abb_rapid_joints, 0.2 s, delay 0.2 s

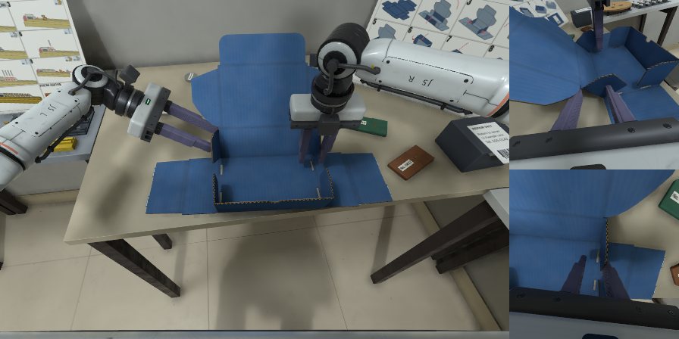R joints 81 29 -88 88 -100 87 58, 511 -133 843, 4 -1 -100, 0 -100 1, 35. L joints 56 31 -53 55 -64 78 -87, 561 108 855, -6 -85 -52, -100 7 0, 50. Torso joints 337. Base. Head 0 54. Camera 143 0 1296, 59 0 -81, 0 -100 0
T_ROB_R: MoveAbsJ [80.7,29.3,-87.5,87.7,-100.3,86.9,58.2], vmax, fine, tool0;
T_ROB_R: g_MoveTo 34.7;
T_ROB_L: MoveAbsJ [56.1,31.5,-53.5,55.0,-64.0,78.5,-87.1], vmax, fine, tool0;
T_ROB_L: g_MoveTo 50.2;
Set_torso [337.1];
Set_base [0.0,0.0,0.0];
Set_head [-0.1,53.9];

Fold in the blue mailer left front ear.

T_ROB_R: MoveAbsJ [80.9,19.3,-86.4,63.5,-89.9,95.6,42.7], vmax, fine, tool0;
T_ROB_L: MoveAbsJ [56.1,31.5,-53.5,55.1,-64.0,78.5,-87.1], vmax, fine, tool0;
Set_base [0.1,0.0,0.0];
